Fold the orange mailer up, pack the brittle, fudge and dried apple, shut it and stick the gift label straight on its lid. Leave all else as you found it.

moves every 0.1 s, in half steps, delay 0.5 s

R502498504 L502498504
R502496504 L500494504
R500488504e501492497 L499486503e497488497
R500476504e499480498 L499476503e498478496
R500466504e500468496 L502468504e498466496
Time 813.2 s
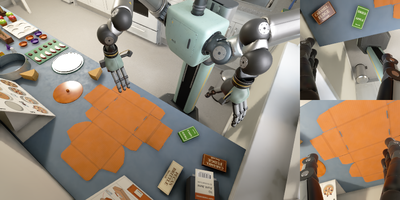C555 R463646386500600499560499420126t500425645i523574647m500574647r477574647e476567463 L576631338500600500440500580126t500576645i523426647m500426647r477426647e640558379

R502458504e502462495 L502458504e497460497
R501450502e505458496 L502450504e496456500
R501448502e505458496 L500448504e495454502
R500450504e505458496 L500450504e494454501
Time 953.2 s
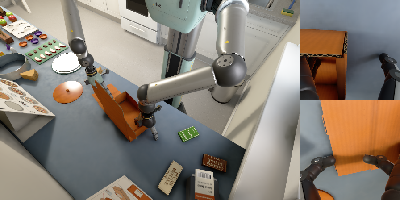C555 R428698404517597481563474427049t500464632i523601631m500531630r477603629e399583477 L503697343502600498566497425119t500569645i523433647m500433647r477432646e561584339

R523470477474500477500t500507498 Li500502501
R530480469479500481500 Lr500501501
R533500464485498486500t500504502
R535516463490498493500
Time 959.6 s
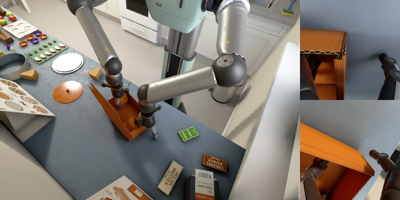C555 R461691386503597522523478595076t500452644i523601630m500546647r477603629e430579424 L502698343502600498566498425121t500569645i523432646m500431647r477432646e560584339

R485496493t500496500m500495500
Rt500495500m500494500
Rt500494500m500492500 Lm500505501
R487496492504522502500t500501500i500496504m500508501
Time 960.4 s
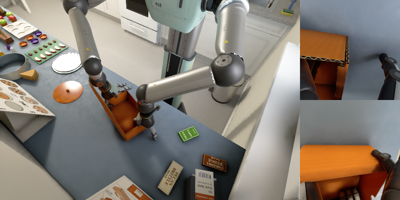C555 R457692386522596518562472574076t500457645i523601630m500551646r477603629e422584433 L501698342502600498568497426120t500569645i523432646m500432646r477432646e559584340

Ri500481510m500519494
Ri500480508
Rt500496500i500479506m500507499 Li500506503
Ri500479505m500499503
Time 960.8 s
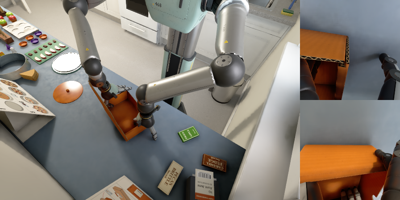C555 R456692385522596517563473573081t500461645i523589640m500560646r477603629e422584433 L501698342501600498567497426120t500569645i523433646m500432646r477433646e560584339

Ri500478503m500493505
Ri500478502m500493505
R492498499i500478500m500493505
Ri500478499 Li500508503m500504502
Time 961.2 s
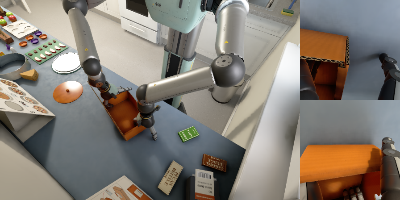C555 R456692385523596517565472571099t500461645i523564652m500578642r477603629e422584433 L501698342501600498567497426119t500569645i523433646m500432646r477432646e560584339

R493496500497508507500i500479497m500496503
R496492505494506512500 Li500508502
R500490507493504515500
R502488510490502514500i500484495m500507496 Li500509502
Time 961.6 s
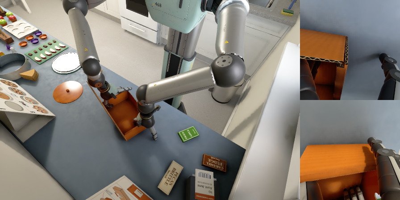C555 R456691385524595518565471570102t500459645i523537657m500579644r477603629e422584433 L501698342502600498567497426119t500569645i523432647m500433646r477432646e560584339

R502486510490500514500i500485494m500509494
R505486511492500513500i500487495m500508494
R505484511492498513500i500492495m500503498
R505486511491496511500i500493495m500500501
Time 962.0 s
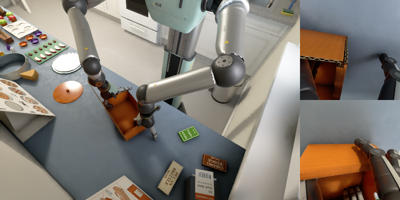C555 R456690385520597516565474571106t500456645i523514654m500580645r477603629e421583434 L501698342502600498567498426119t500569645i523432647m500433647r477433647e560584339

R504488509493498510500i500494495m500498502e497484500
Ri500495495 Li500509502
Ri500495495 Lr500507502
Ri500495495
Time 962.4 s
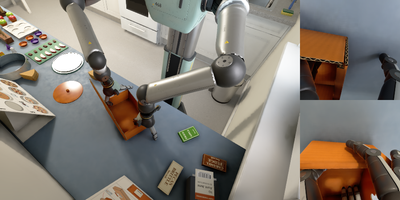C555 R458688387512599510565484574114t500455645i523499648m500586640r477603629e419580436 L502698342501600498567498426119t500569645i523432647m500433647r477433647e560584339

Ri500495495
Ri500496495
Ri500497495 Li500510502
Ri500497495
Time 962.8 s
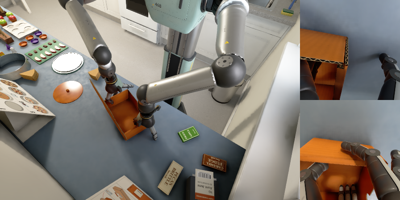C555 R458686387506600507564491576113t500454645i523491642m500585641r477603629e418578436 L502698342501600498567498426119t500569645i523432646m500433647r477433647e560584339

Ri500497495 Lr500506502
Ri500497494 Li500509503
Ri500497494
Ri500498494
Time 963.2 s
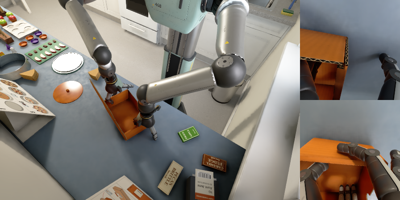C555 R458686387506600507564491576113t500454645i523485635m500585642r477603629e418578436 L501698342501600498567498426119t500569645i523432646m500433647r477433647e560584339

Ri500498494
R496498505499500498500i500498494
R492496506497498492500i500498494
R490494507495498486500i500499494
R490492507494498485500i500499494
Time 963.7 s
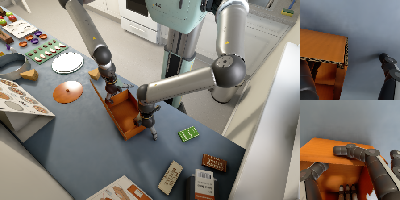C555 R458686387506600507564491576113t500454645i523481627m500585642r477603629e418578436 L502698342501600498567498426119t500569645i523432646m500432647r477433647e560584339

R490492507496498488500i500499494
Ri500499494 Li500510503
R493498505i500500494
Ri500500494
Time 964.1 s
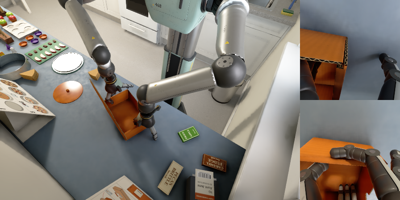C555 R458686388511599505562489578113t500455645i523479619m500585642r477603629e415578439 L502698342501600498567498426120t500569645i523432647m500432647r477432647e560584339

Ri500500494
Ri500500494
Ri500500494
Ri500501494 Li500511503r500507502
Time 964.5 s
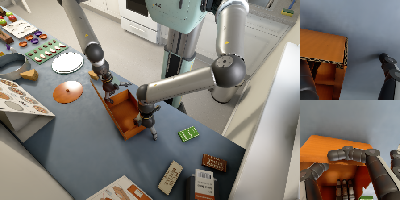C555 R457685388518598504559486580112t500455645i523477611m500585642r477603629e413578442 L502698342501600498567498426120t500569645i523432647m500432647r477432647e560584339

Ri500501495
R495498503501510504500
R500500500502520510500
R502500499506526515500
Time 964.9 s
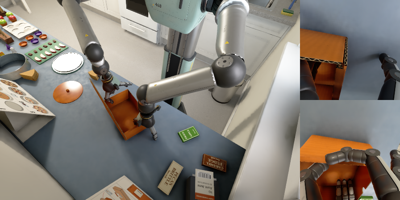C555 R457685388518598504559486580112t500455645i523477603m500585642r477603629e413578442 L502698342501600498567498426120t500569645i523432647m500432647r477432647e560584339

R503498498506530515500 Lm500505501
R503500498504530517500 Lm500506501
R503500498503530518500 Lr500508502
R503500498504528517500m500499500
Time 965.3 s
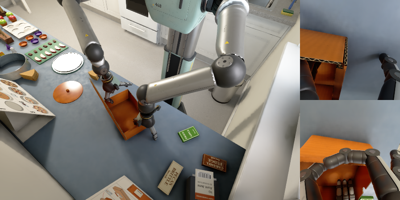C555 R458685388517599504562487577112t500455645i523478598m500585642r477603629e414579441 L502698342501600498567498426120t500569645i523432647m500432647r477432647e560584339

R502500496508530514500m500498501
R501502494511530512500m500496501e533498467
R501502494511528512500m500495502e536490465
R498506497508522511500m500494503e532492470
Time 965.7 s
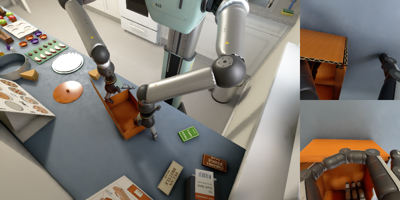C555 R459686386507600505577491564112t500455645i523478597m500586641r477603629e418580436 L502698343501600498567498426119t500569645i523432647m500433646r477432647e560584339

R496510501505514507500m500492505
R495514503m500490506 Li500511503m500504502
R493518505
R492522503m500494503
